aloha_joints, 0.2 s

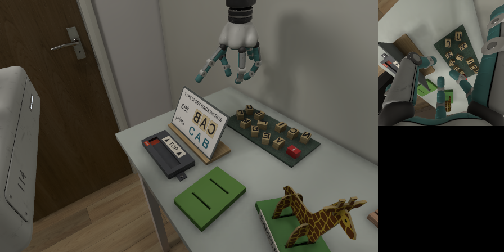R joints -21 49 79 0 52 99, 650 234 180, -1 0 -100, 21 -98 0, 40, tips 0 -28 146, 112 -36 130, 17 22 146, -17 23 146, -112 -36 130. Torso joints 832. Base. Camera 267 -270 482, 31 73 -61, 89 -45 -7
[-0.375, 0.853, 1.381, 0.004, 0.913, 1.733, 0.25, 0.000, -0.028, 0.146, 0.112, -0.036, 0.130, 0.017, 0.022, 0.146, -0.017, 0.023, 0.146, -0.112, -0.036, 0.130, 0.832, 0.000, 0.000, 0.000]

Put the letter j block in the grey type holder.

[-0.378, 0.931, 1.329, 0.001, 0.876, 2.113, 0.26, 0.000, -0.028, 0.147, 0.112, -0.036, 0.129, 0.017, 0.023, 0.146, -0.017, 0.023, 0.146, -0.112, -0.036, 0.129, 0.832, 0.000, 0.000, 0.000]
